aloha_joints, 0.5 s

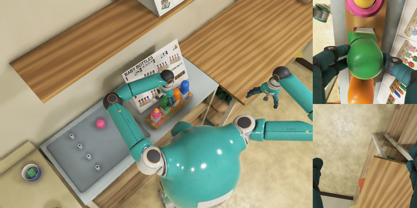R joints 84 146 -58 135 128 -95 -26, 150 -429 282, 0 0 -100, 75 66 0, 126, tips 0 -75 146, 12 74 147, -12 74 147. L joints 99 40 -74 104 -81 88 110, 385 16 153, -1 -1 -100, 91 42 -2, 42, tips 0 31 145, 12 -28 146, -12 -29 146. Torso joints 486. Base. Camera -305 346 1453, 46 -18 -87, -34 -94 2
[1.729, 0.697, -1.285, 1.824, -1.414, 1.544, 1.919, 0.33, 0.000, 0.031, 0.145, 0.012, -0.028, 0.146, -0.012, -0.029, 0.146, 1.471, 2.548, -1.009, 2.364, 2.236, -1.666, -0.460, 1.00, 0.000, -0.075, 0.146, 0.012, 0.074, 0.147, -0.012, 0.074, 0.147, 0.486, 0.000, 0.000, 0.000]

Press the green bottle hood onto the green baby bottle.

[1.722, 0.693, -1.297, 1.831, -1.431, 1.537, 1.926, 0.21, 0.000, 0.001, 0.134, 0.012, -0.006, 0.139, -0.012, -0.006, 0.139, 1.473, 2.549, -1.007, 2.361, 2.237, -1.667, -0.462, 1.00, 0.000, -0.075, 0.146, 0.012, 0.074, 0.147, -0.012, 0.074, 0.147, 0.485, 0.000, 0.000, 0.000]
